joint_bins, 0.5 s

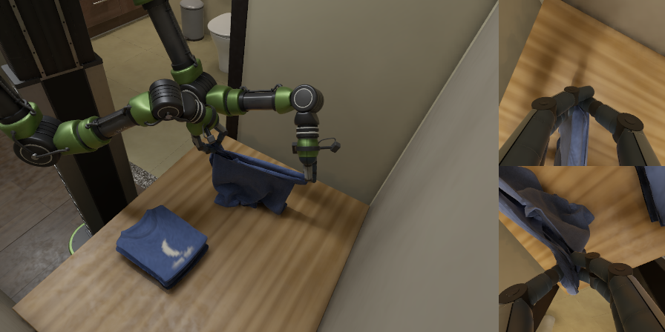R joints -52 9 110 19 -71 160, 360 219 237, 3 20 -98, -26 -94 -20, 1, tips 0 -22 143, 12 -6 143, -12 -2 144. L joints 24 18 94 37 -87 103, 616 390 207, 23 14 -96, 58 -81 3, 0, tips 0 3 143, 12 6 143, -12 -6 147. Torso joints 733. Base. Camera 895 -209 903, -45 51 -73, 68 72 9

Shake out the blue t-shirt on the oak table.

133 124 107 129 143 123 0 128 128 128 128 128 128 128 128 128 115 129 100 131 157 119 0 128 128 128 128 128 128 128 128 128 128 128 128 128
